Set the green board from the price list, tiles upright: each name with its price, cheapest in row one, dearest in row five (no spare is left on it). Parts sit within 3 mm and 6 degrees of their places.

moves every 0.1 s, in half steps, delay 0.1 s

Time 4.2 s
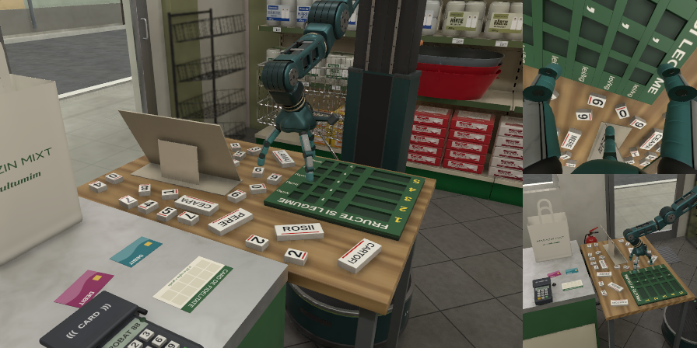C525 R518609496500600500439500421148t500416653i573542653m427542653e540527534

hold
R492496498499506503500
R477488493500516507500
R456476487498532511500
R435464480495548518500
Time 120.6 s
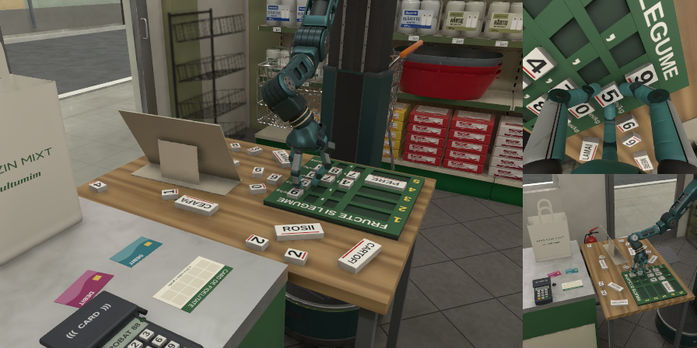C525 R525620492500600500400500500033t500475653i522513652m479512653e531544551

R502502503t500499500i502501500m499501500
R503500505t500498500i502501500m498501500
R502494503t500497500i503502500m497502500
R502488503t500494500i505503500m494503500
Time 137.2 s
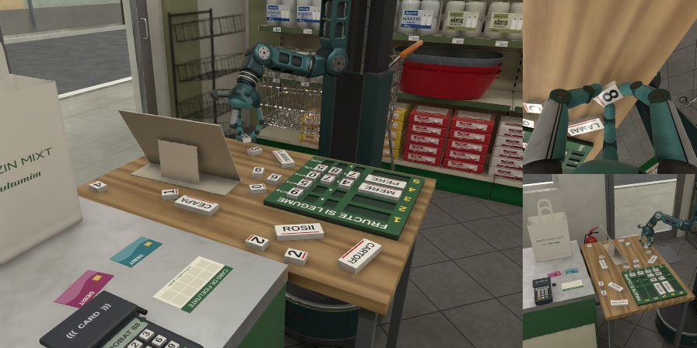C525 R486612559498600501551500586032t500477653i522513652m480512653e554564603

R593492448505432497500
R594498449504432495500
R594500449502430496500
R592500450502428496500
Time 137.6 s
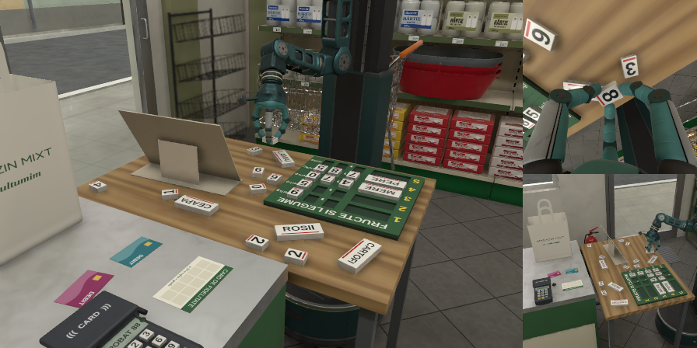C525 R506610548498600505504495600032t500477653i522513652m480512653e557564606

R592500450500428497500
R592502450499428496500
R592502453498428497500
R591502451498430497500
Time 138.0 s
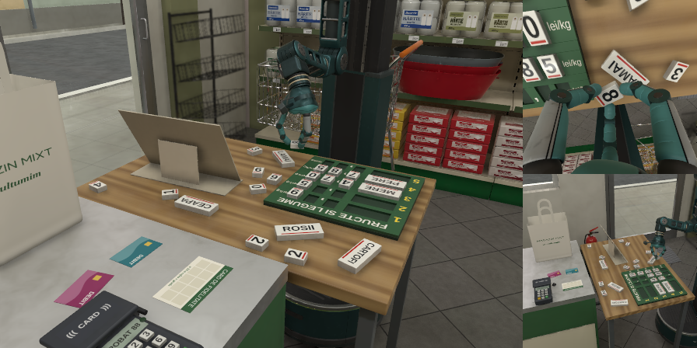C525 R526610538497600505453494588032t500477653i522513652m480512653e554564605

R593502452498430497500
R592502453498428497500
R592504453495428496500
R590508454497430495500
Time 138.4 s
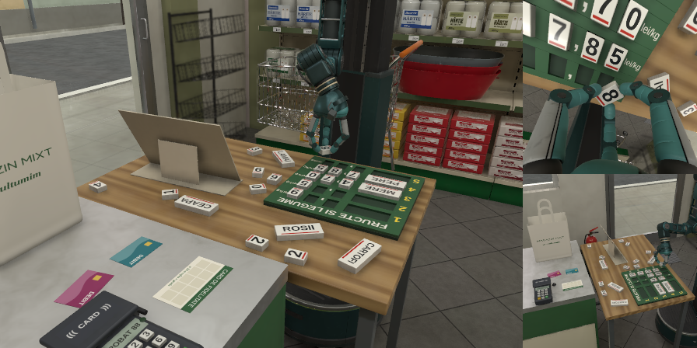C525 R545611528496600502415496552032t500477653i522513652m480512653e551564598

R585510458498434494500
R565514467501446494500
R543518477502462496500
R521518488500478497500
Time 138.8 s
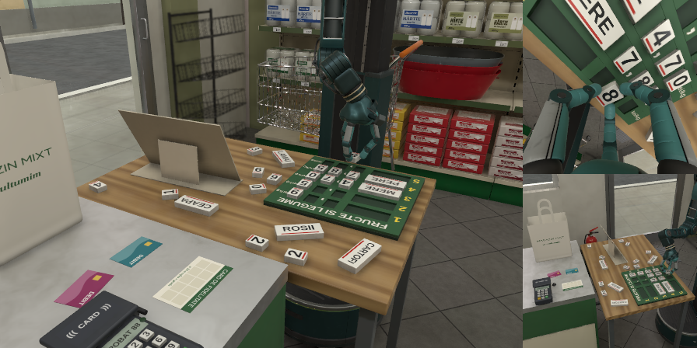C525 R563613519499600499400499508032t500477653i522513652m480512653e551563587

R508514497
R500510500
R498506501
hold
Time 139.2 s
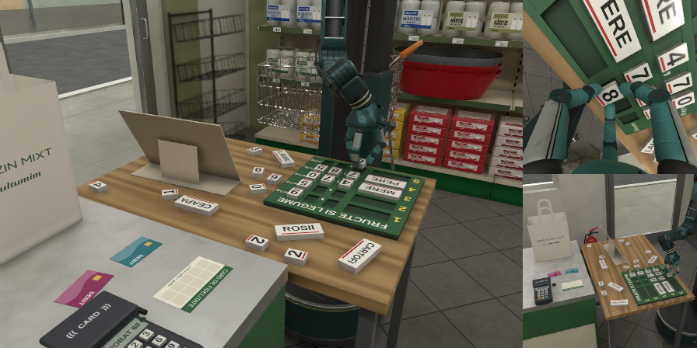C525 R565616518500600500400500498032t500477653i522513652m480512653e551562584

hold
hold
R500508503
R498516504
R498518504
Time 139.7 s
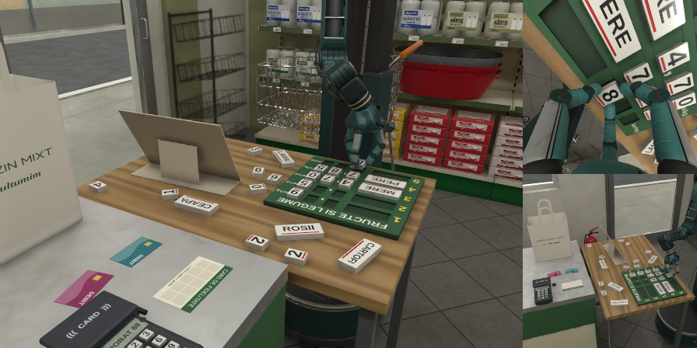C525 R565617518500600500400500498032t500477653i522513652m480512653e551562584

R500516500
R500510500
R500506500
hold
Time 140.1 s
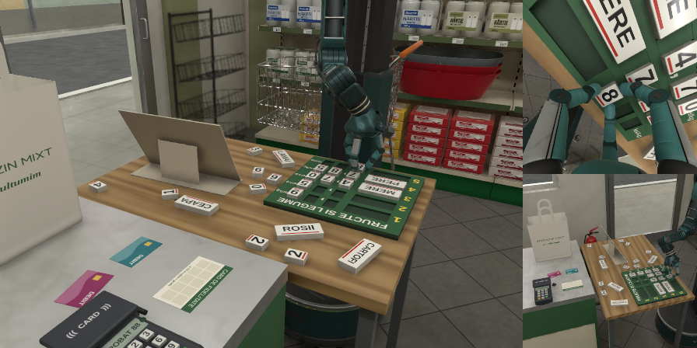C525 R565620518500600500400500498032t500476653i522513653m480511653e551562584

hold
Rt500501500
Rt500501499m502499499
Rt500502499i499499500
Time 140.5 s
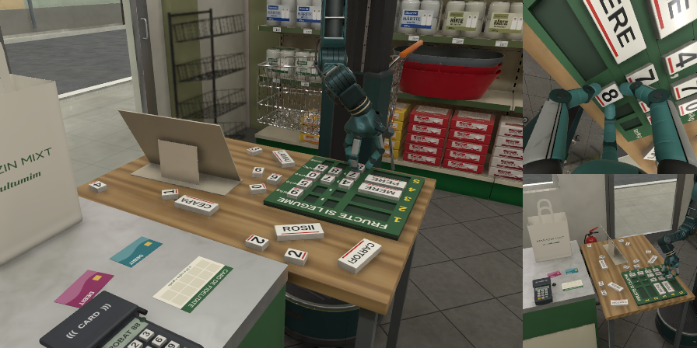C525 R565620518500600500400500498032t500476653i522513652m480511653e551562584

Rm501499499
Rt500504498
Rt500505498m501500500
Rt500501500i501500500
Rt500500501
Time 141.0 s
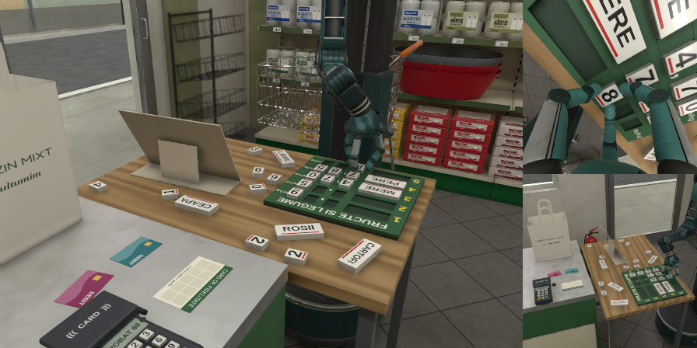C525 R565620518500600500400500498032t500476652i522513653m480512652e551562584

R501500502t500499500m499500500
R502500503t500498500i501501500m499501500
R502500503t500498500i502501500m498501500
R501494502t500497500i502501500m497502500
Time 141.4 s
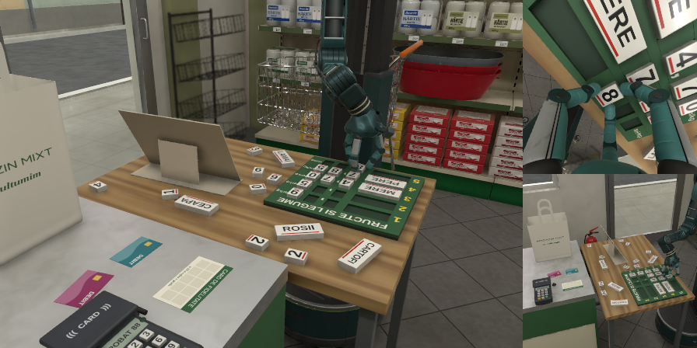C525 R565620518500600500400500498034t500474653i523513653m479512653e551563585

R501486502t500496500i504502500m496502500
R503484505i503502500m496502500
R504484509500502500500i501501500
R492482510502506499500
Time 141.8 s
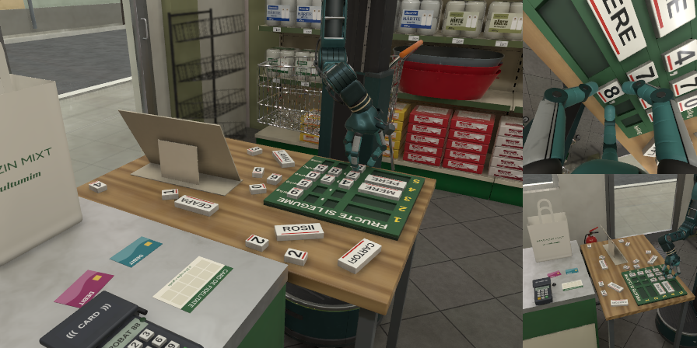C525 R566618519500600500400500498043t500470653i526515653m475514653e552563585

R475482510502514499500
R443488513502530499500
R413494519500544500500
R391500525500552500500
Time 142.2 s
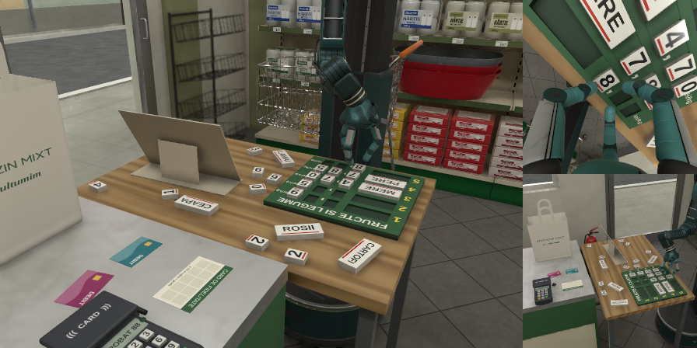C525 R560615522501600500400500510044t500470653i526515653m474515653e551563588

R383500528503556500500
R383500528503556500500
R383500528502556503500
R381502529502554503500
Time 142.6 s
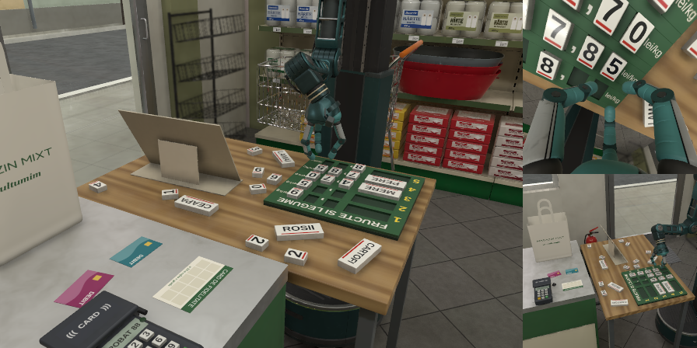C525 R536614527502600501412501548044t500470653i526515653m474515653e549564594

R382502531501554504500
R381500532501554504500
R379500533500552503500
R378500531500548503500
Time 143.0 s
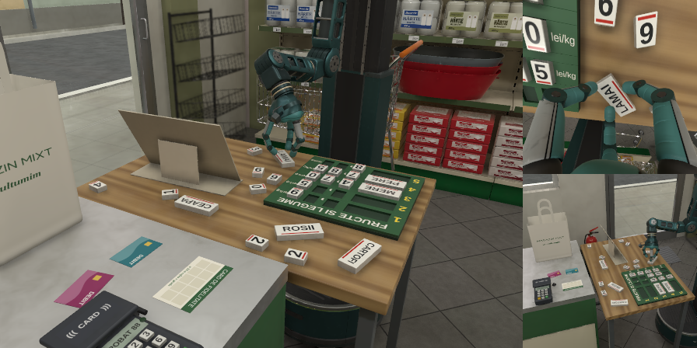C525 R511615534501600501438500579044t500470653i526515653m474515653e545564595

R379500533501546504500
R379500533499546506500
R379500536499544506500
R379500536500542503500
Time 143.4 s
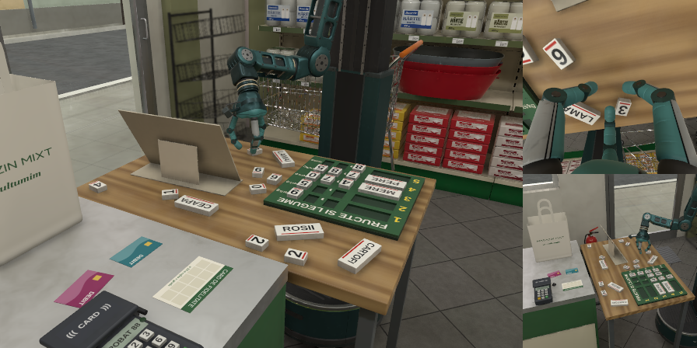C525 R485615541500600500469500595044t500470653i526515653m474515653e536562592

R380498537500540503500
R384500537500538503500
R396502533500534500500
R422504525502526499500
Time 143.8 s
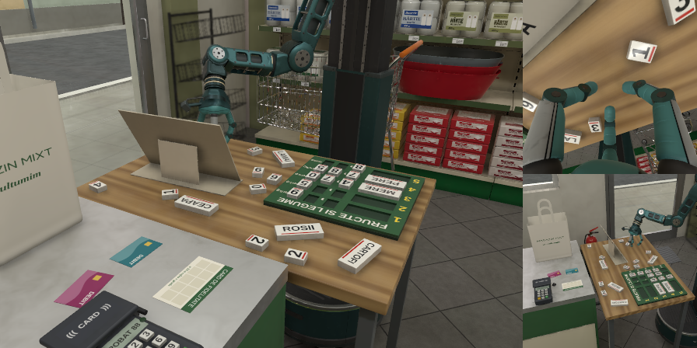C525 R460615549499600500499500600044t500470653i526515653m474515653e522558591

R451508514502518499500
R479510505500508500500
R496508501
R502504499
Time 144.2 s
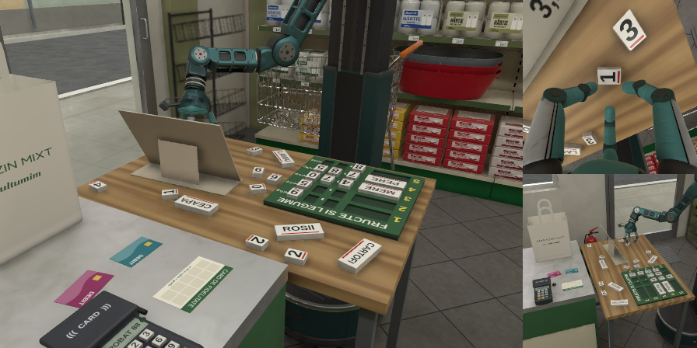C525 R448616553501600500513500599044t500470653i526515653m474515653e513554590

hold
hold
hold
R496512498t500495500i504502500m496503500
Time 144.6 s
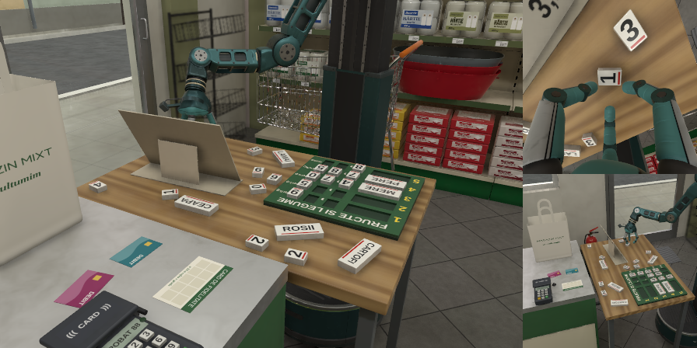C525 R448617553500600500513500599044t500470653i526515653m474515653e513554590

R494522495500498500500t500493500i506503500m494504500
R495524496
R499522498
R500514500
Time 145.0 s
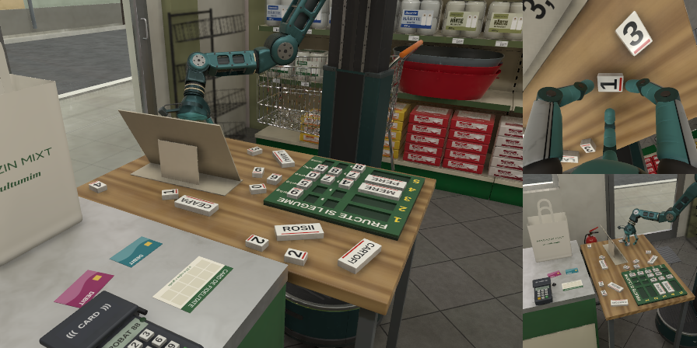C525 R447621552500600500512500599056t500463653i531518653m469518653e512553589

R500508500
hold
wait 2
Rt500507500i495497500m504498500
hold
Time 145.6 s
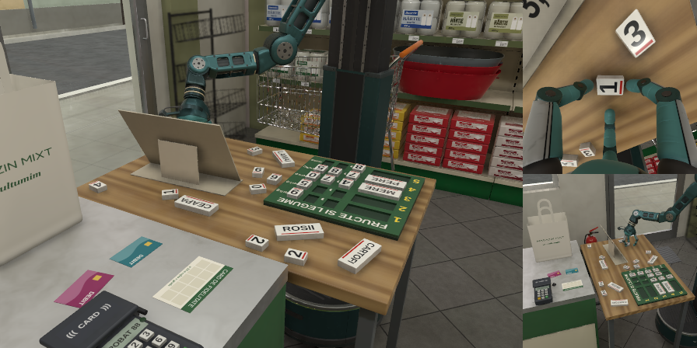C525 R447623552500600500512500599058t500463653i532519653m468519653e511553589

Rt500506500
Ri496498500
Rt500503499i495497499
Rt500504499i494497499
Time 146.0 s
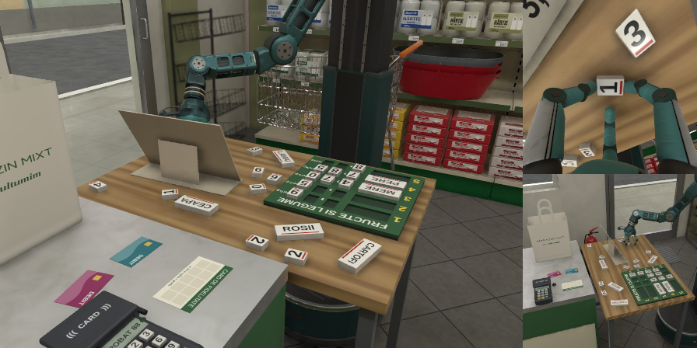C525 R447623552500600500512500599047t500469653i528516653m471516653e511553589

Rt500505498i494496498
Rt500506498i493496498
Rt500507498
Rt500507498
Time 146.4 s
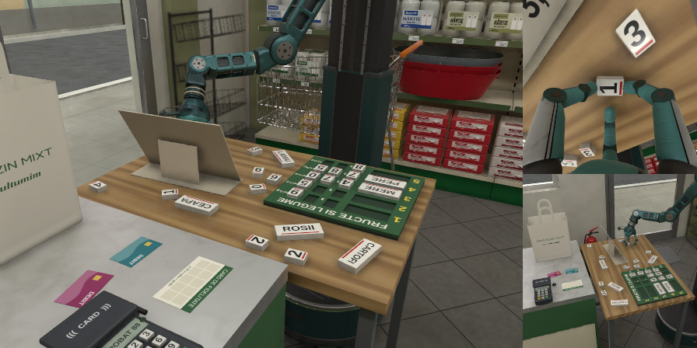C525 R447623552500600500512500599046t500470652i527515653m472516653e511553589

hold
hold
R500482500
R502466499501494504500
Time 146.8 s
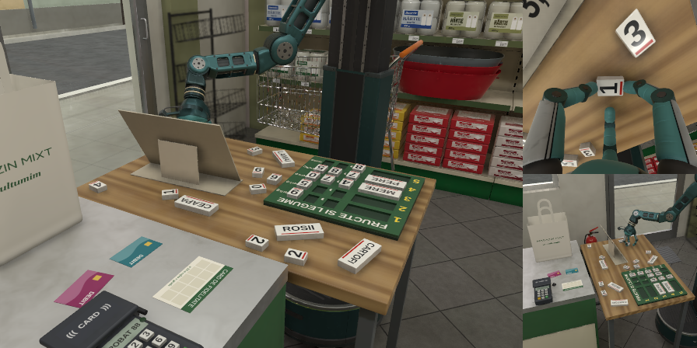C525 R447623552500600500512500599045t500471652i527516653m472516653e511553589

R507466493505474518500
R517476486510454532500
R527478479513440540500
R535478473515432543500
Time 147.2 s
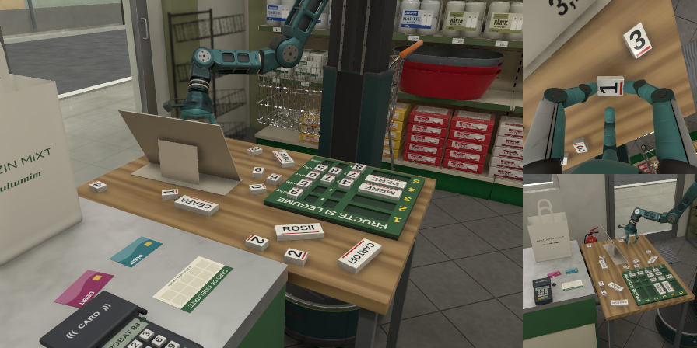C525 R448616551487599502495497600045t500471652i527516653m472516653e517556589

R540482467517428542500
R545486466517426539500
R546490465519426538500
R550492463518426536500
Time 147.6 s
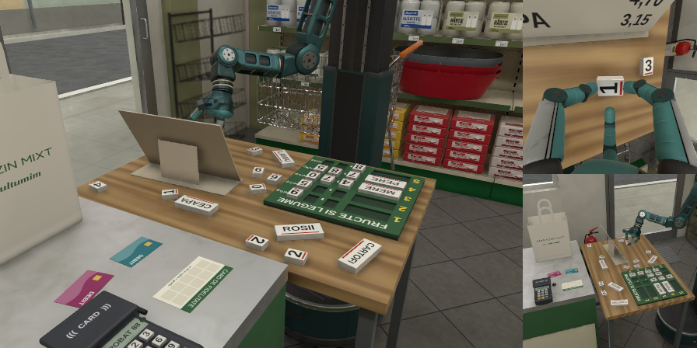C525 R456612544457590499449477583045t500471652i527516653m472516653e530561590

R551494462518424533500
R554494462520424532500
R556496461519424531500
R556498461519424531500
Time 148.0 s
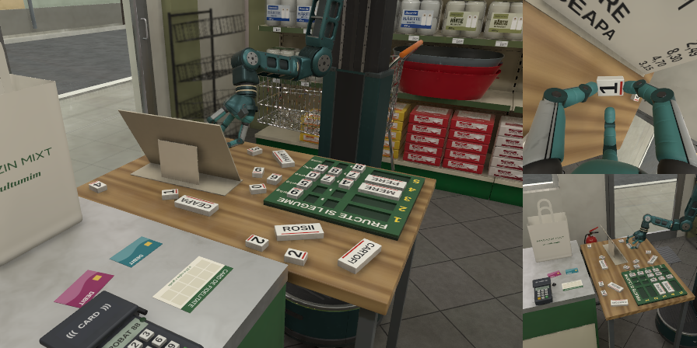C525 R466610536440578481423450540045t500471652i527516653m472516653e540563593

R555498459518424529500
R556498458518422529500
R555498459517422527500
R555498459517424527500
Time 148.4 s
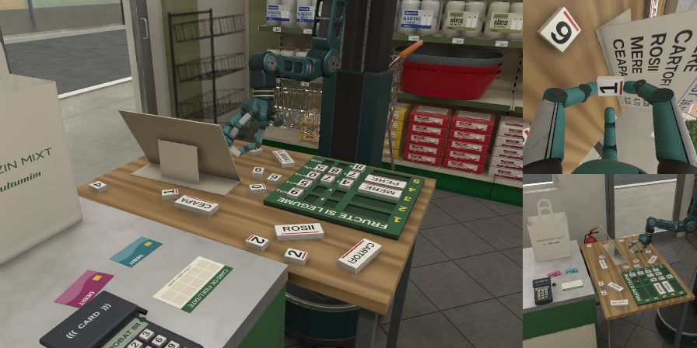C525 R478609526442568456428431488045t500471652i527516653m472516653e546564596

R556498458517424527500
R558498457518422529500
R556500458519422528500
R556500458518422526500
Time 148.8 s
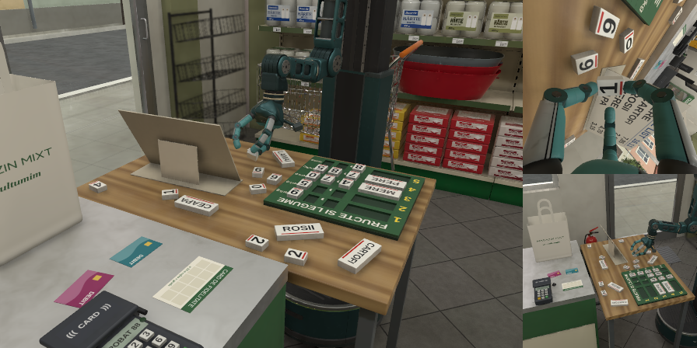C525 R491609517459565436463424446045t500471652i527516653m472516653e548564597

R556498458518422526500
R555498457518422529500
R553500458519422528500
R555500459519422528500
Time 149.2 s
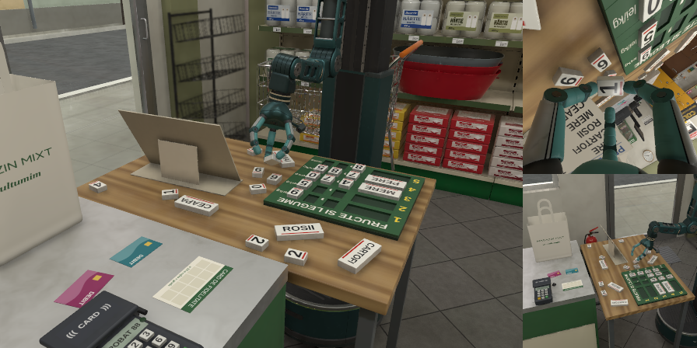C525 R504609508485569429516431430045t500471652i527516653m472516653e548564594

R555500459519424528500
R555500459521424530500
R555500459521424530500
R553500461521424530500
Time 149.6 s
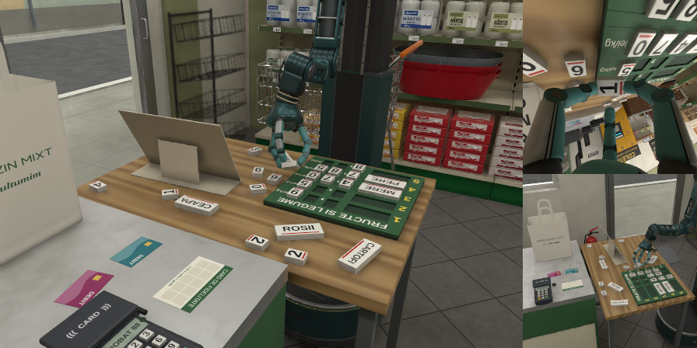C525 R516609499509579439566449444045t500471652i527516653m472516653e546563586

R551502462523424530500
R550504463525424532500
R549506466526424533500
R547508470527426532500
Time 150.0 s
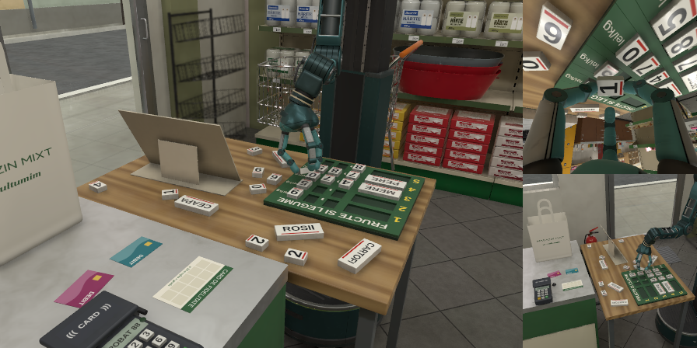C525 R527610491518591462595474485045t500471652i527516653m472516653e547560576

R542510473527428532500
R536514478529432531500
R526514484526444526500
R516512491518460519500
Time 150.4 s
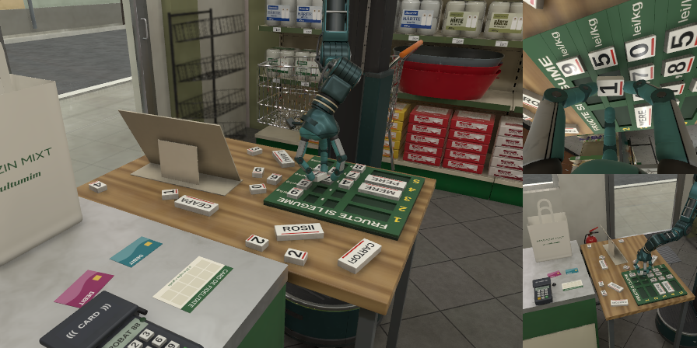C525 R536613486508599490594496534045t500471652i527516653m472516653e551556564

R508512497510478510500
R502512499502490503500
R498510501
R498508501
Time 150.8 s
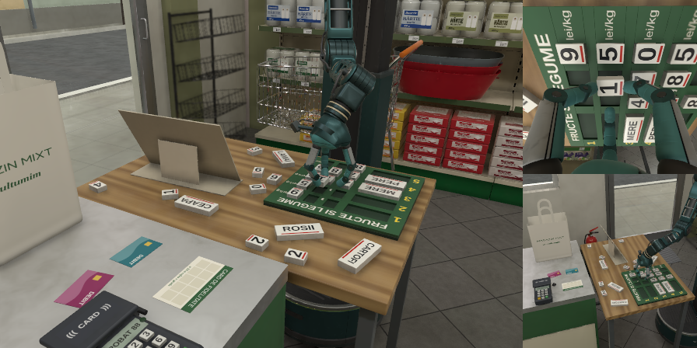C525 R538615485500600500585500552045t500471652i527516653m472516653e553554561

hold
hold
hold
hold
R498508501501502502500
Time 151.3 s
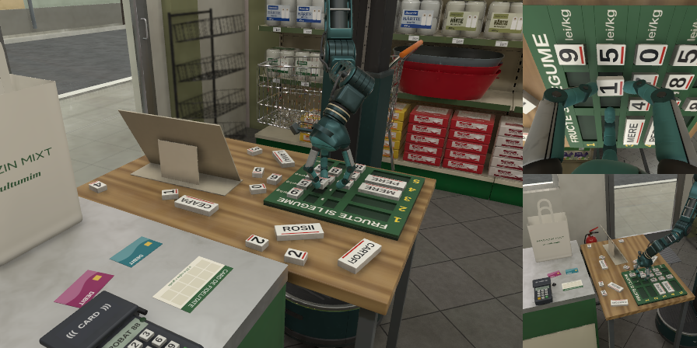C525 R538616485500600500585500552045t500471652i527516653m472516653e553554561

R498514501
R499516498500502500500
R499516498
R500512500
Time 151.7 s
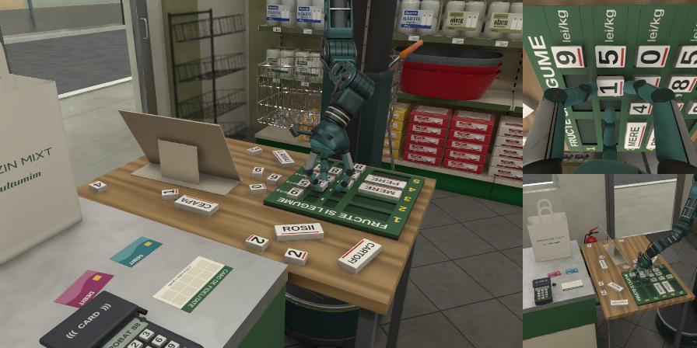C525 R538619485500600500586500551045t500471652i527516653m472516653e553553560

hold
Rt500499500i497498499
Ri496498499
Rt500499501i494497498
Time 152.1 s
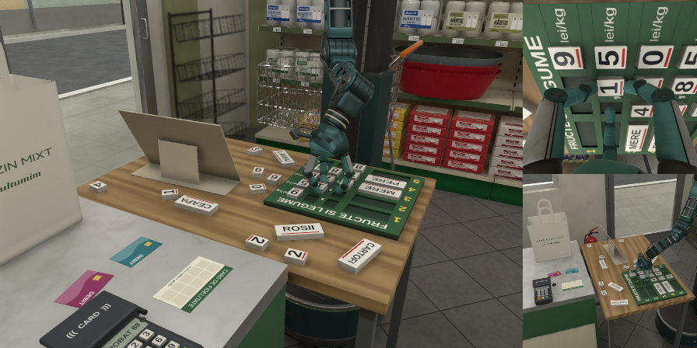C525 R538620485500600500586500551046t500471652i527516653m472516653e553553560

R500502500i493496498
Rt500501500i495497499
Ri499499500
Rt500500499i501501500
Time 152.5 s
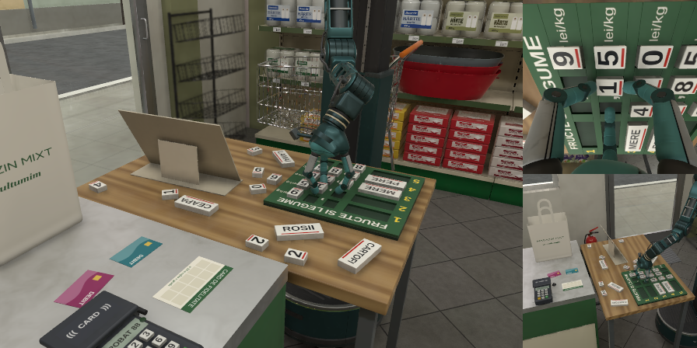C525 R538620486500600500586500551046t500469653i526515653m472516653e553553560

Rt500499499i502501500m499501500
Rt500498500i502501500m498501500
Rt500497500i503502500m497502500
Rt500496500i504503500m497502500
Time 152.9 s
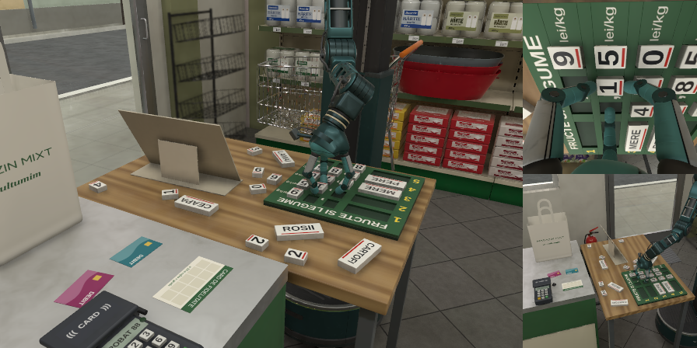C525 R538620485500600500586500551049t500468653i528516653m471517653e553553560

Ri505503501m499501500
hold
Ri504503501
hold
Ri505503501
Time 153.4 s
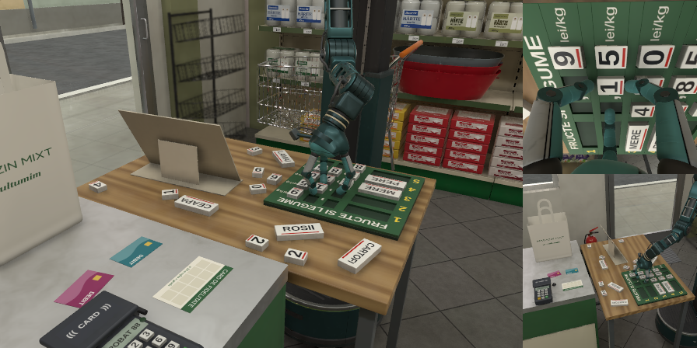C525 R538620485500600500586500551055t500464653i530517652m469518653e553553560

R500500500
R500494500
R500488500i505503501
R498484497
R493482493
R484480499i502501500
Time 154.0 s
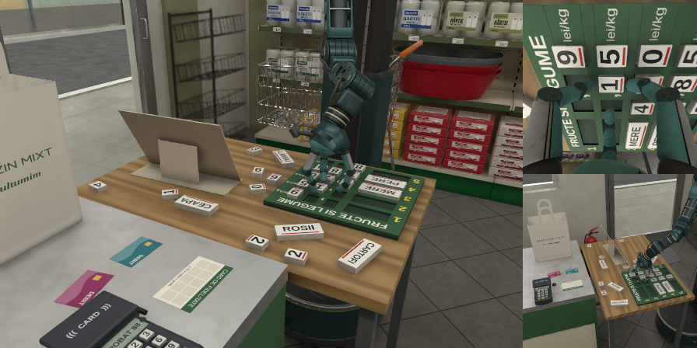C525 R538618485500600500586500551057t500464653i533519653m469518653e553553560

R474480511i498499500
R446488535502504499500i497498499
R418496554502510499500i497498499
R399498565502514499500
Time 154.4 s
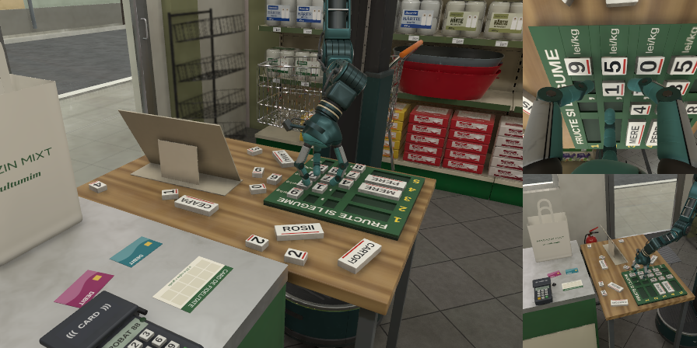C525 R531615488500600500586500550058t500464653i533519653m469518653e550555563

R393498570503516500500
R391500571501518502500
R391500571501518502500
R393500570503518500500
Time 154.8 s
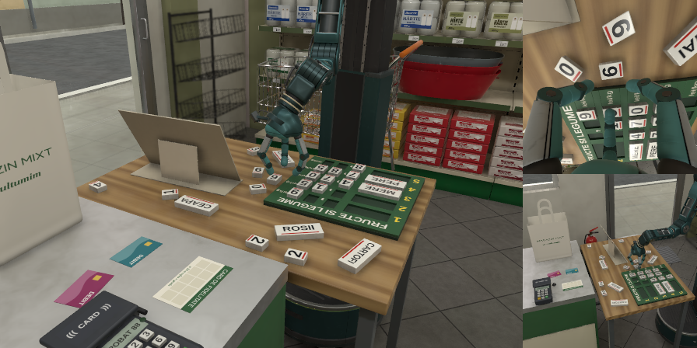C525 R509614502501600501592499540056t500464653i532518652m469518653e544558572

R392498568501518502500
R390500569501518502500
R389502568501518502500
R388502563501518502500
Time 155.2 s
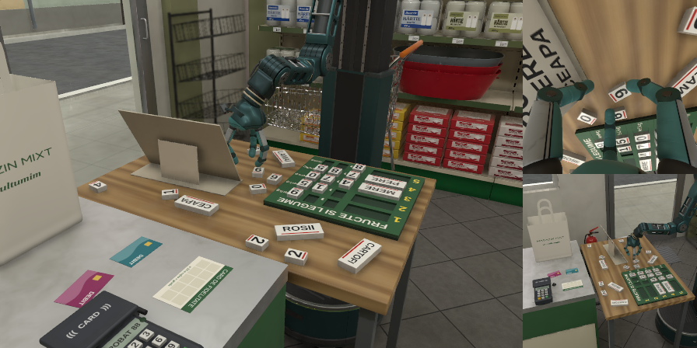C525 R486614517501600502596499527056t500464653i532518652m469518653e537559577

R388500563502516503500
R388500563501514504500
R389500565500512503500
R390500567500512503500
